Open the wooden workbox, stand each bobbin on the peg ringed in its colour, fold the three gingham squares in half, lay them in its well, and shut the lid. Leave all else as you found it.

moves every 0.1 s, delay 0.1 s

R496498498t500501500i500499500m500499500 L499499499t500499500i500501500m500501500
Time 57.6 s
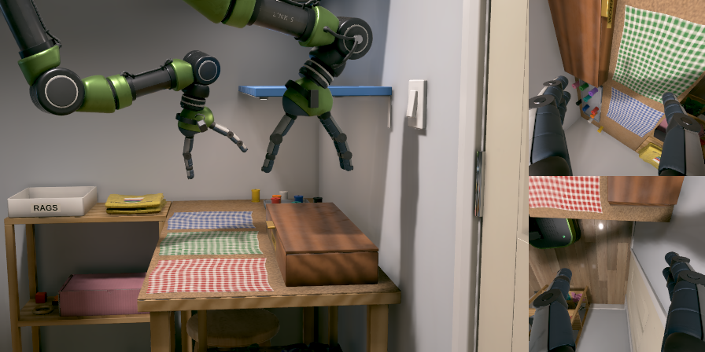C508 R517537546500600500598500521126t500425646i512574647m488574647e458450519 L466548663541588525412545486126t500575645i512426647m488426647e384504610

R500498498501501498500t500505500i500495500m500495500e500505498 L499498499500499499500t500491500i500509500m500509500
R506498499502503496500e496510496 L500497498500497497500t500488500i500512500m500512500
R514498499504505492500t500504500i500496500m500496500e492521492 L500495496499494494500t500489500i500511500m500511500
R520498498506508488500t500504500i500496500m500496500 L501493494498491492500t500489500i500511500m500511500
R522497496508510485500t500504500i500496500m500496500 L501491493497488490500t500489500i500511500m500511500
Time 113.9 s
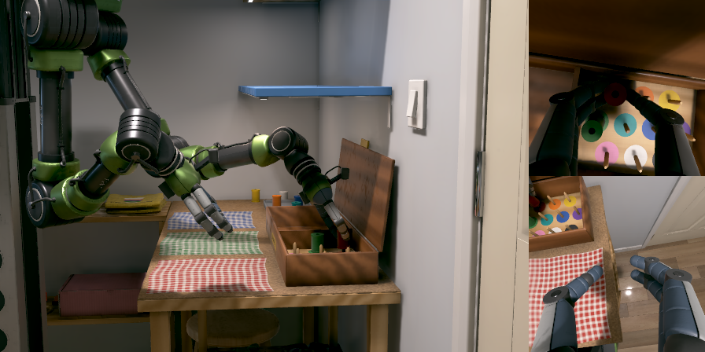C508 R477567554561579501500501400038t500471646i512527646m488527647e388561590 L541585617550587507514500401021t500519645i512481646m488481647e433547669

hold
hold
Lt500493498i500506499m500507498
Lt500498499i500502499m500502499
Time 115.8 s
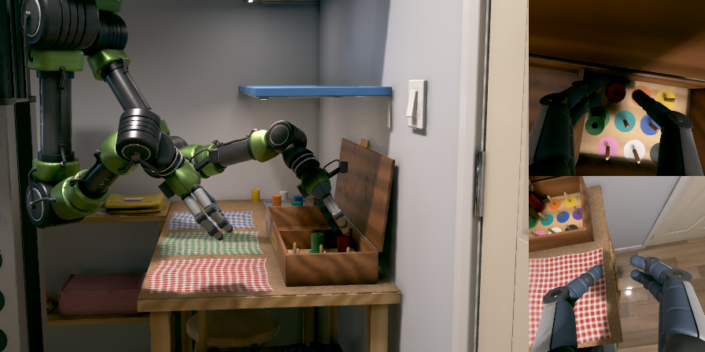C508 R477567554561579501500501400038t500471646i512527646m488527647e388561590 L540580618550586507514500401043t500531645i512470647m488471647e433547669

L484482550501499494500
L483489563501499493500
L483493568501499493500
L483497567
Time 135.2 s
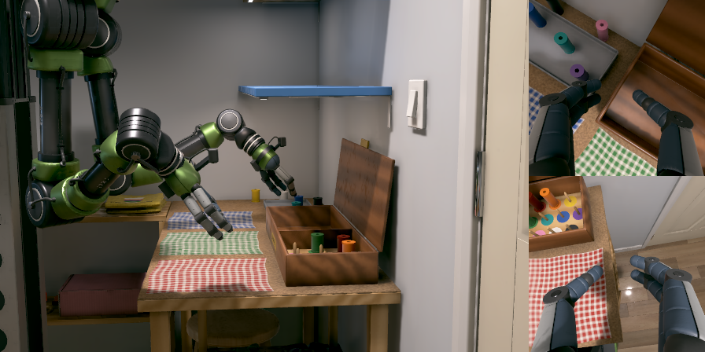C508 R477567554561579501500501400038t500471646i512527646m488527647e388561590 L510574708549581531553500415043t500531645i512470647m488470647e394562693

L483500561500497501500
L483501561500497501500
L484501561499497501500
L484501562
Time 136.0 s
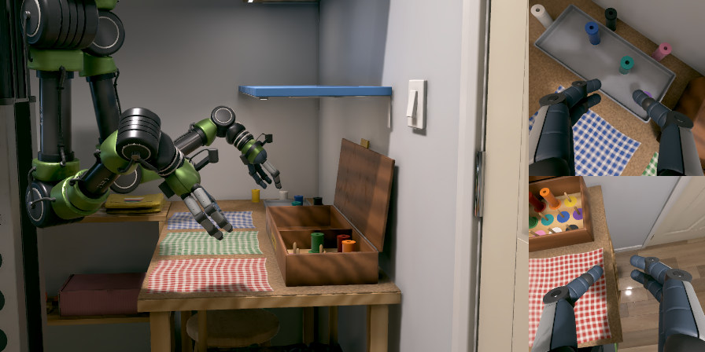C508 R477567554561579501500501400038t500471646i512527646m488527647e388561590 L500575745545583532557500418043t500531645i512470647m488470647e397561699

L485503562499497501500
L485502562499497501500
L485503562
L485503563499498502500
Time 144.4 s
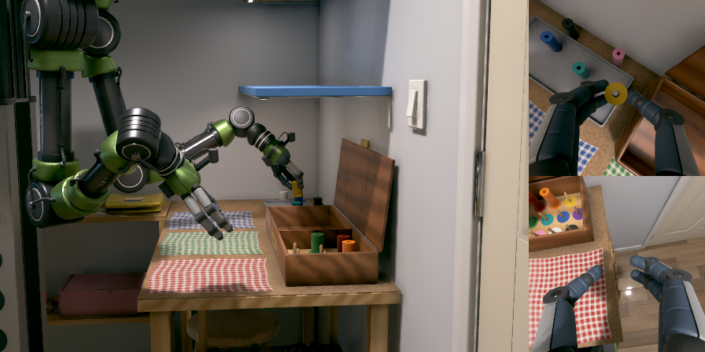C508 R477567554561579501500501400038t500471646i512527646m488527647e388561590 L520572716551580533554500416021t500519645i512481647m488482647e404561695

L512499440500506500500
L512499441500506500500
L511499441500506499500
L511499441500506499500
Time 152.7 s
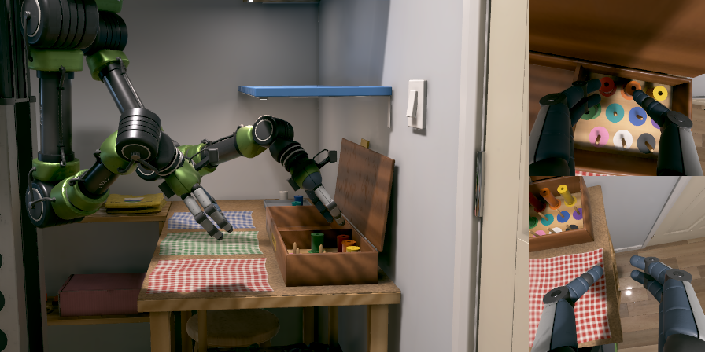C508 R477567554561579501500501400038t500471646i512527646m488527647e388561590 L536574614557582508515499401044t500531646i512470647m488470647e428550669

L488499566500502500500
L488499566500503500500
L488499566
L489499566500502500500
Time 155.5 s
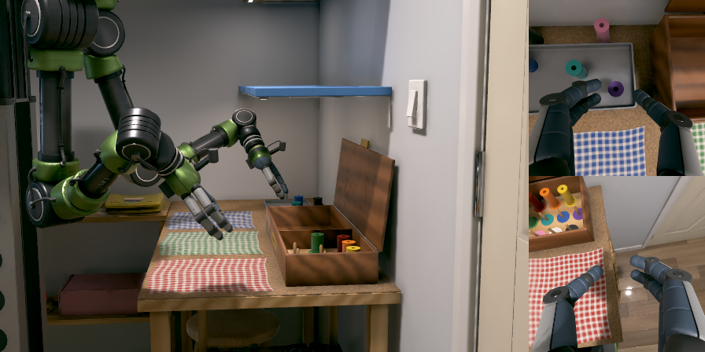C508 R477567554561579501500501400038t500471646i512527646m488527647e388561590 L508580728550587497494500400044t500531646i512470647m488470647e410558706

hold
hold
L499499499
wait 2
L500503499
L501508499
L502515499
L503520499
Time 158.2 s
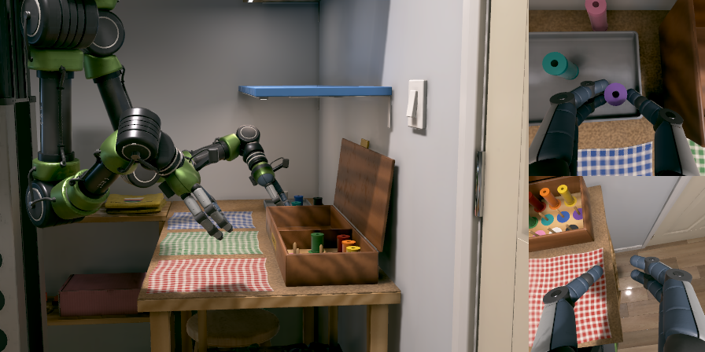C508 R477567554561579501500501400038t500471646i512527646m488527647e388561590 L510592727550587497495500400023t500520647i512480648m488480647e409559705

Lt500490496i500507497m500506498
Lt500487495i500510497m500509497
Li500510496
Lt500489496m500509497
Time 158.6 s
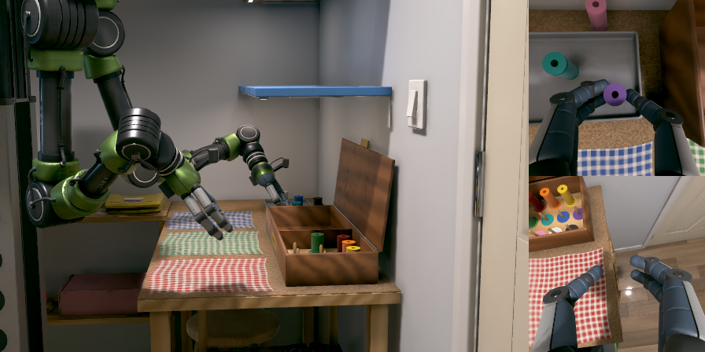C508 R477567554561579501500501400038t500471646i512527646m488527647e388561590 L510592727550587497495500400021t500519646i512480647m488480647e409559705

hold
hold
L499487500
L498475499
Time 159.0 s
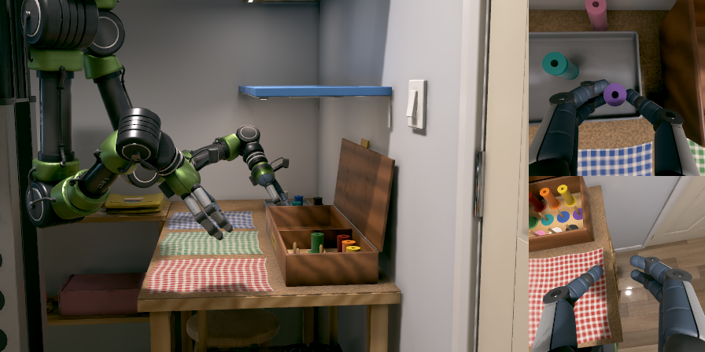C508 R477567554561579501500501400038t500471646i512527646m488527647e388561590 L510592727550587497495500400021t500519645i512480647m488480647e409559705

L499460498500501498500
L501453493500503496500
L508454479499507492500
L514461462499510489500
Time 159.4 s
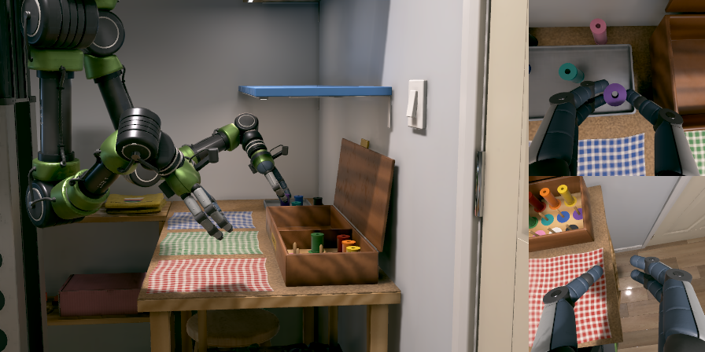C508 R477567554561579501500501400038t500471646i512527646m488527647e388561590 L511579725552585496492500400021t500519645i512480647m488480647e411558705

L517474449499512490500
L516485442499513493500
L513492438499513496500
L511496436499512498500
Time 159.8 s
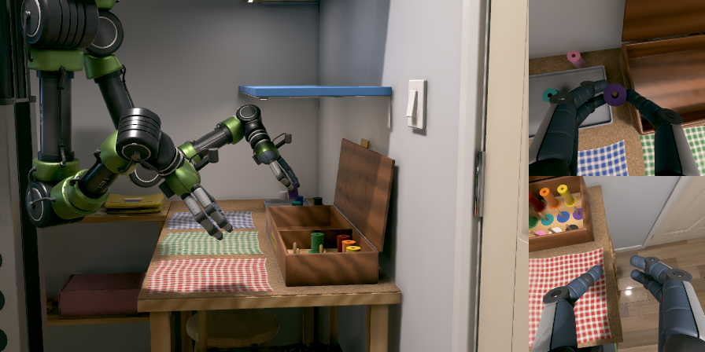C508 R477567554561579501500501400038t500471646i512527646m488527647e388561590 L516573711558580489481500402021t500519645i512480647m488480647e412558703

L510497434499512498500
L510498433499512499500
L509498432499512499500
L509499430500512499500
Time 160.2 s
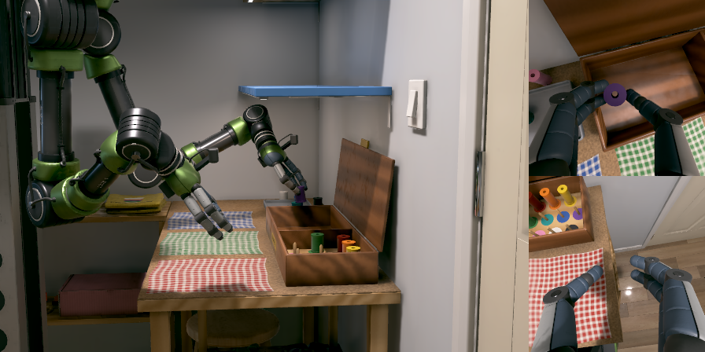C508 R477567554561579501500501400038t500471646i512527646m488527647e388561590 L520572688558579480468500405021t500519645i512480647m488480647e414558698

L508499430500512499500
L507499429500512499500
L506499430499512499500
L506499431499512500500
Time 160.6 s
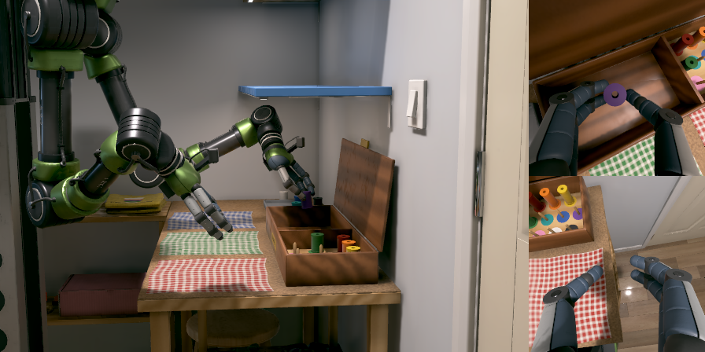C508 R477567554561579501500501400038t500471646i512527646m488527647e388561590 L522572667555579474456501410021t500519645i512480647m488480647e418557693

L505499431499513500500
L505499432500515500500
L505499432500516500500
L505499433500517500500
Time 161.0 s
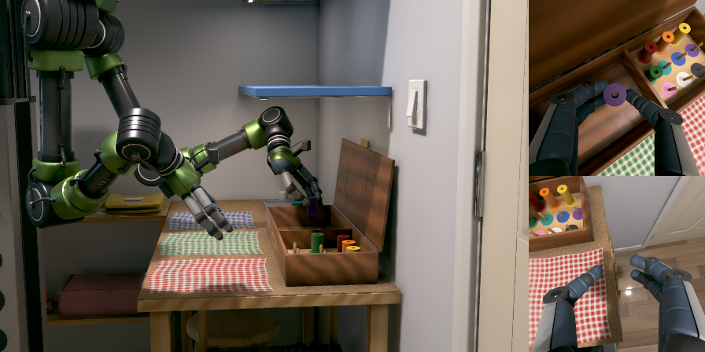C508 R477567554561579501500501400038t500471646i512527646m488527647e388561590 L524572648551579467445501416021t500519645i512480647m488480647e423555689

L505499432500517500500
L504499433500516500500
L504499432500516500500
L504499433500516500500
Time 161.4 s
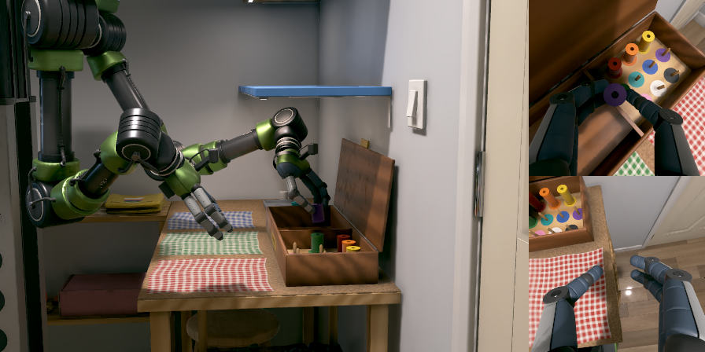C508 R477567554561579501500501400038t500471646i512527646m488527647e388561590 L526572624544579458430501429021t500519645i512480647m488480647e433549680

L504500433500517500500
L504500433500517500500
L504500433500517500500
L503499434500516500500
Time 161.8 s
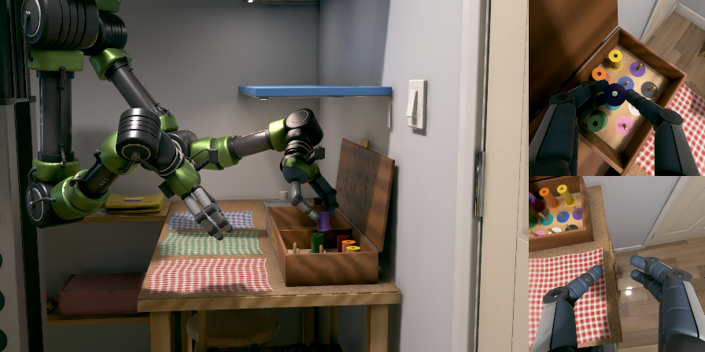C508 R477567554561579501500501400038t500471646i512527646m488527647e388561590 L528573603535580451418501443021t500519645i512480647m488480647e443541671

L502499443500514500500
L502500454500511501500
L502504468503507502500
L503507479506504504500
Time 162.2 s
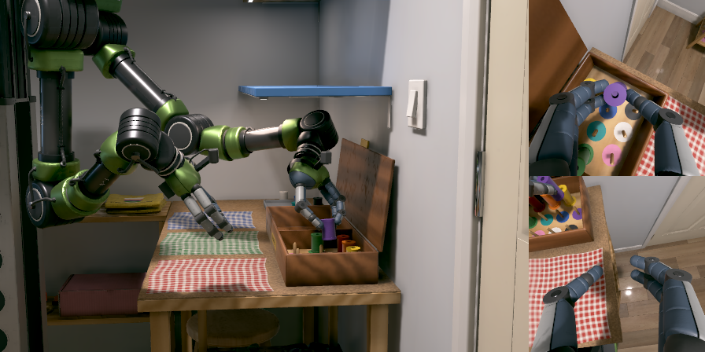C508 R477567554561579501500501400038t500471646i512527646m488527647e388561590 L529573588528580447412500453021t500519645i512481647m488480647e449532663

L502509487509501504500
L501509493509500504500
hold
L499503500
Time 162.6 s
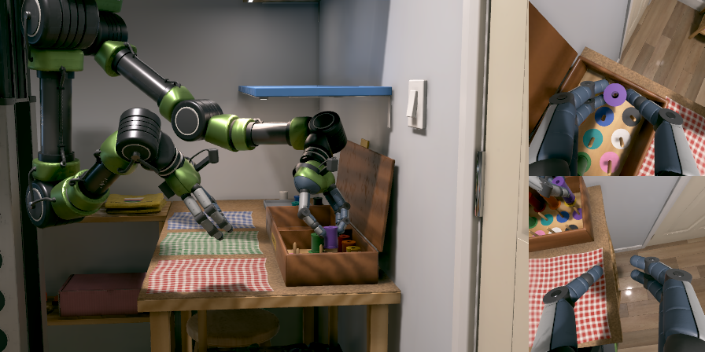C508 R477567554561579501500501400038t500471646i512527646m488527647e387561590 L530576583523586454411500455021t500519645i512480647m488480647e456521656

hold
L498499501501500500500
hold
hold
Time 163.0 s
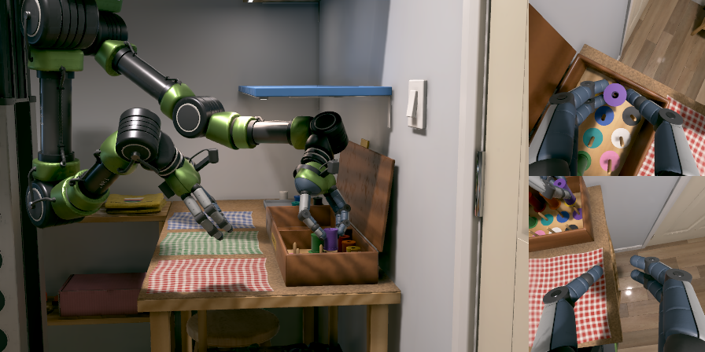C508 R477567554561579501500501400038t500471646i512527646m488527647e387561590 L530577583523587456411501455021t500519645i512480647m488480647e456521656

L499499501
L498501501
L497504501
L497506502
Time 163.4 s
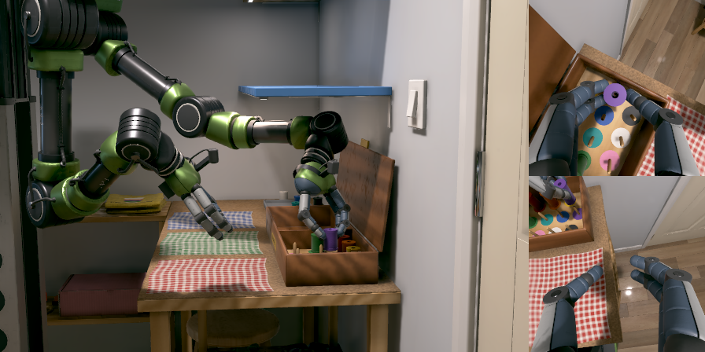C508 R477567554561579501500501400038t500471646i512527646m488527647e387561590 L530577583523587456411501455021t500519645i512480647m488480647e456521656

L497507501
L498506501
L499506501
L499506501t500490496m500510496
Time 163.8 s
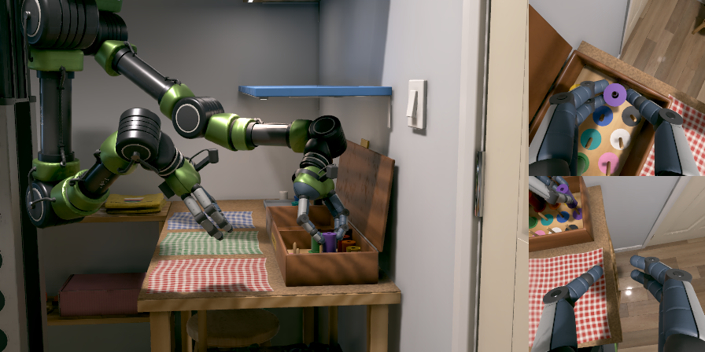C508 R477567554561579501500501400038t500471646i512527646m488527647e387561590 L529580583523587456411501455021t500519645i512480647m488480647e456521656

L499506501
L498507501
L499507501
L499507501
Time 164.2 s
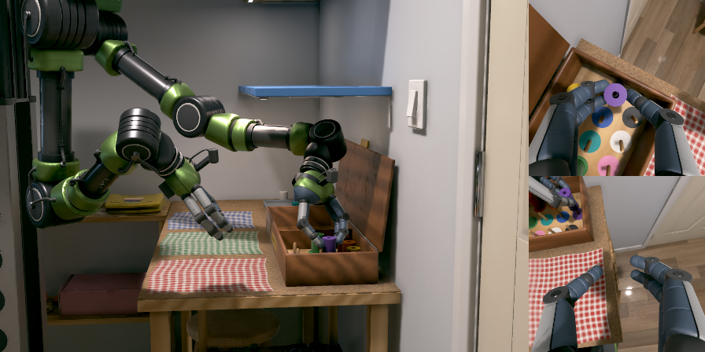C508 R477567554561579501500501400038t500471646i512527646m488527647e387561590 L529582583523587456411501455021t500519645i512481646m488481646e456520656

L499507501
L498507501
L498506501
L498504501
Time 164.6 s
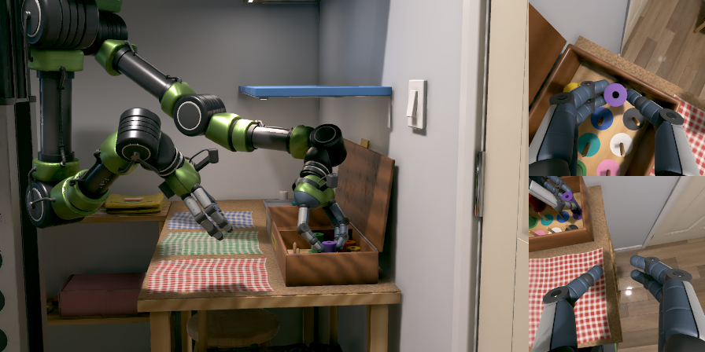C508 R477567554561579501500501400038t500471646i512527646m488527647e387561590 L529585583523587456411501455021t500519645i512481646m488481646e457520655

hold
hold
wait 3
L499499502
L498499503
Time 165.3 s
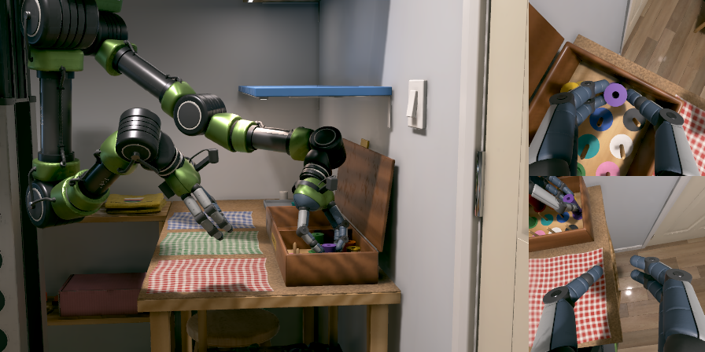C508 R477567554561579501500501400038t500471646i512527646m488527647e387561590 L529585583523587456411501455021t500519645i512481646m488481646e457519655

hold
hold
hold
hold
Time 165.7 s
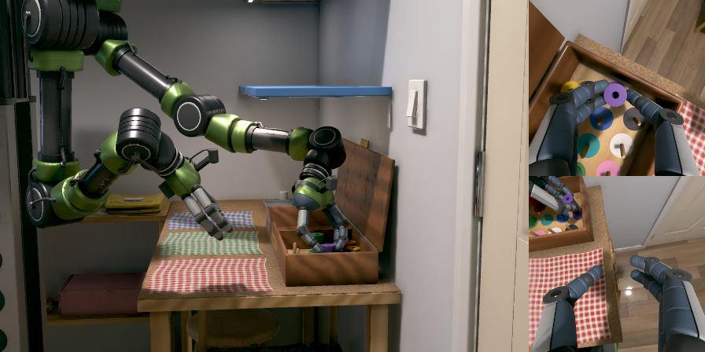C508 R477567554561579501500501400038t500471646i512527646m488527647e387561590 L529585584523587456411501455021t500519645i512481646m488481646e456520656

Lt500494499i500505499m500505499
Lt500499500i500501500m500501500
Lt500501500i500499500m500499500
Lt500502500i500497500m500497500
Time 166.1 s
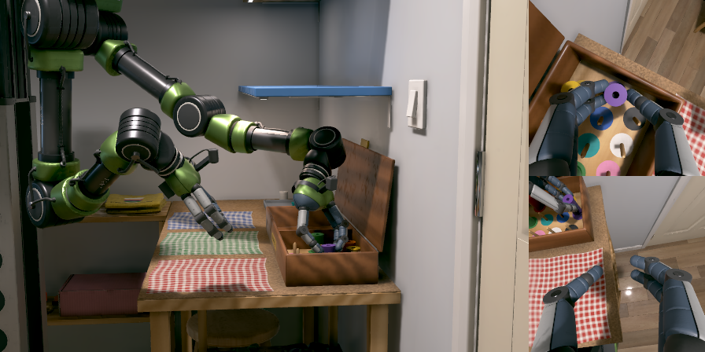C508 R477567554561579501500501400038t500471646i512527646m488527647e387561590 L529585584523587456411501455023t500521646i512480647m488480647e456520656

Lt500503500i500496500m500496500
Lt500505500i500495500m500495500
Lm500497500
Li500498500
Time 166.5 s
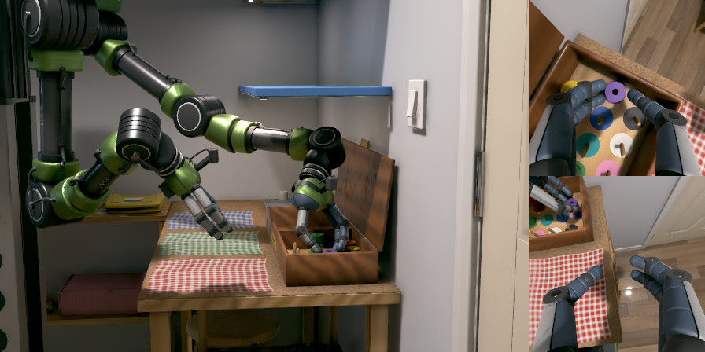C508 R477567554561579501500501400038t500471646i512527646m488527647e387561590 L529585584523587456411501455033t500525646i512475647m488475647e456520656

hold
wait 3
L498486502t500505500i500495500m500495500
L498475504
L496470510498496499500
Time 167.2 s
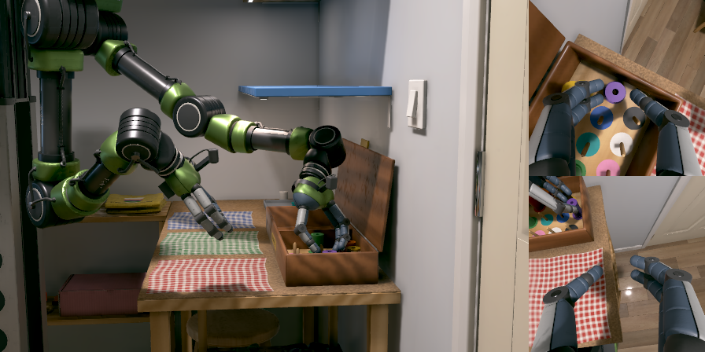C508 R477567554561579501500501400038t500471646i512527646m488527647e387561590 L529584584523587456411501455039t500529646i512473647m488473647e456520656

L495473518497491499500
L492481531495486498500
L491486543494483497500
L490491553494481496500
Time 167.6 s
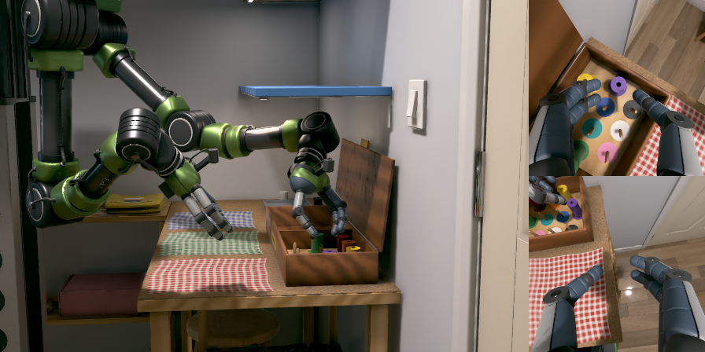C508 R477567554561579501500501400038t500471646i512527646m488527647e387561590 L528576591530584456417500445044t500531646i512470647m488470647e448534663

L490494558494480496500
L491496560496481497500
L492498559497483499500
L493499560499484499500
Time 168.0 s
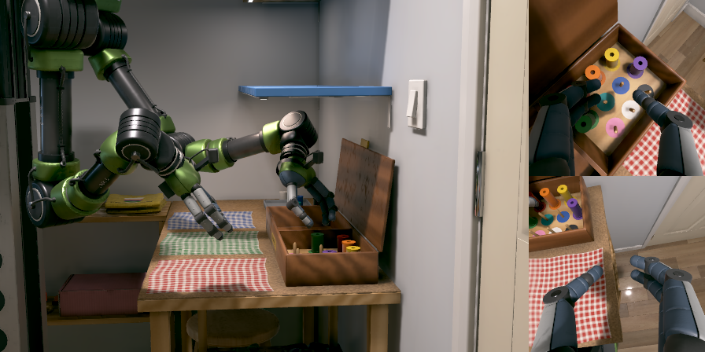C508 R477567554561579501500501400038t500471646i512527646m488527647e388561590 L526574607540581458428500431044t500531646i512470647m488470647e438545672

L494500561499485500500
L494500563500485500500
L494500565500485500500
L494499567500485500500
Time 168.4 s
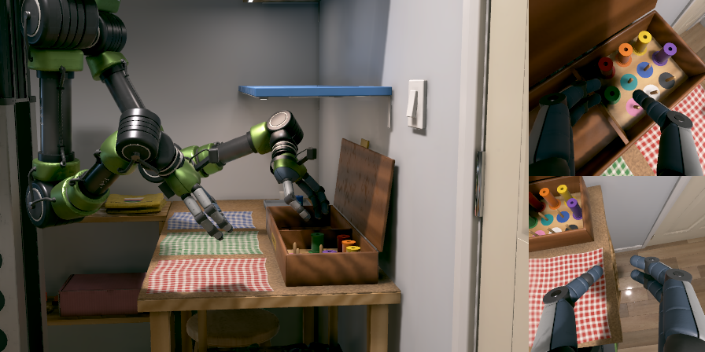C508 R477567554561579501500501400038t500471646i512527646m488527647e388561590 L524574626547581464440499420044t500531646i512470647m488470647e429551680

L494499568500484500500
L494499569500484500500
L494500569501484500500
L495500570501485500500
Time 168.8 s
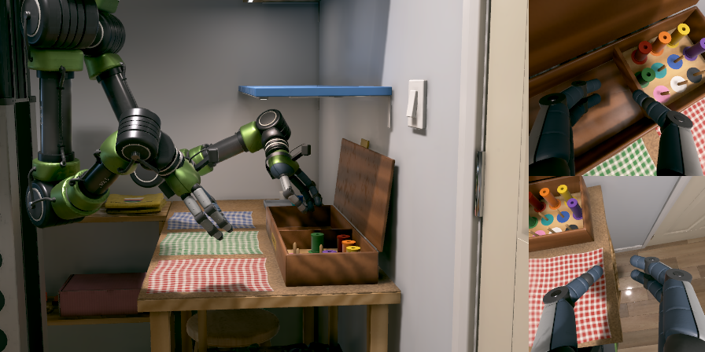C508 R477567554561579501500501400038t500471646i512527646m488527647e388561590 L522574647552581472454499411044t500531646i512470647m488470647e421556687

L495500570501485500500
L495500571500485500500
L494500571500485500500
L495500571500484500500
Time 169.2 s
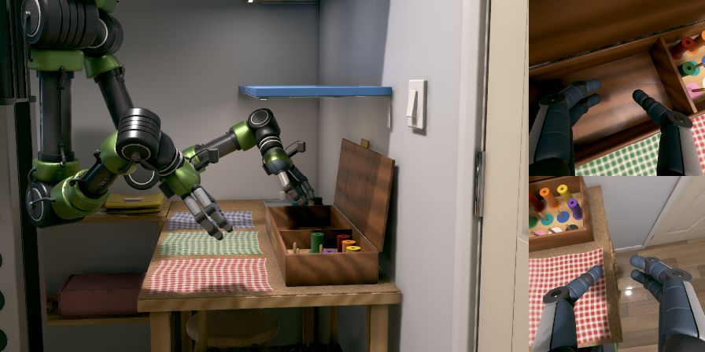C508 R477567554561579501500501400038t500471646i512527646m488527647e388561590 L521574669556581481469499405044t500531646i512470647m488470647e415558692

L495500570501484500500
L495500570501484500500
L495499569501485500500
L495500569500487501500
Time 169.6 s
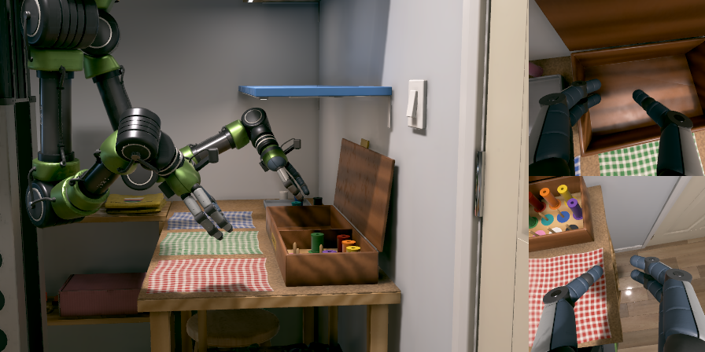C508 R477567554561579501500501400038t500471646i512527646m488527647e388561590 L520575691558581491485499401044t500531646i512470647m488470647e411559696

L495501568500489502500
L496503568500491504500
L496504567501493504500
L497506567501493504500
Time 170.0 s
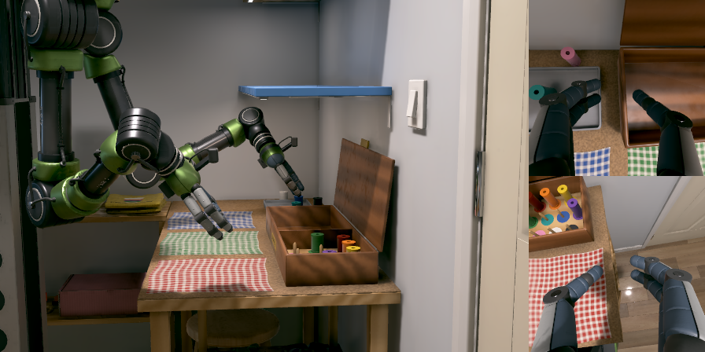C508 R477567554561579501500501400038t500471646i512527646m488527647e388561590 L519575714556583498498499400044t500531646i512470647m488470647e412558702

L496507567501494505500
L497508567501493505500
L497509566500494505500
L497508557500494504500
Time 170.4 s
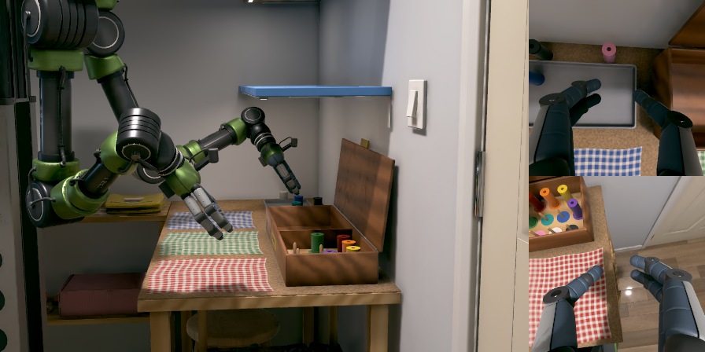C508 R477567554561579501500501400038t500471646i512527646m488527647e388561590 L518578735552585502504499400044t500531646i512470647m488470647e417555710

L497507546
L498504529501497502500
hold
hold
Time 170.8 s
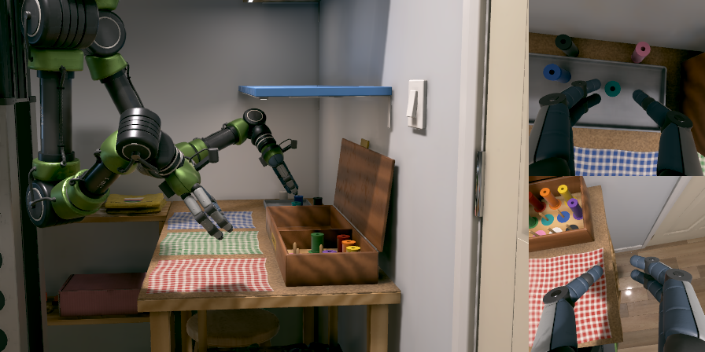C508 R477567554561579501500501400038t500471646i512527646m488527647e388561590 L517580746550587503508499400044t500531646i512470647m488470647e419554714

L499499501
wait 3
L499499499
L500499498
hold
hold
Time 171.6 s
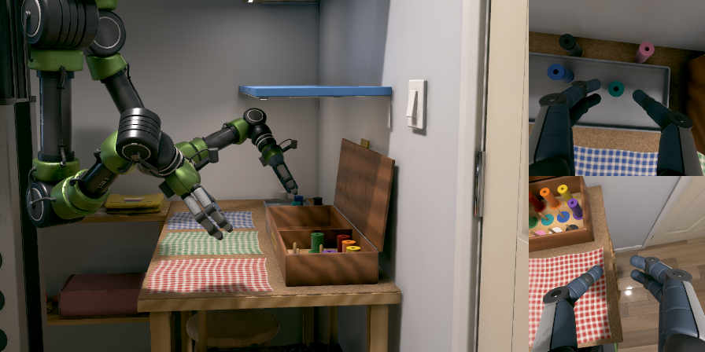C508 R477567554561579501500501400038t500471646i512527646m488527647e388561590 L517580747549587504508500400044t500531646i512470647m488470647e419553715

hold
hold
L500503499
L500508499
L501515499
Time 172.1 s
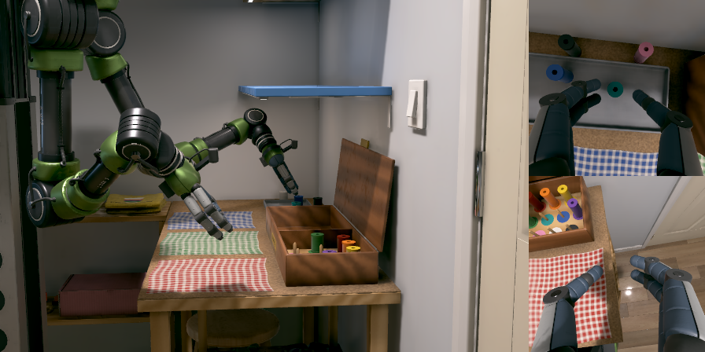C508 R477567554561579501500501400038t500471646i512527646m488527647e388561590 L517581747549587504508500400044t500531646i512470647m488470647e419553715

L503520499
L504523500
L504524500500500499500
L503521500
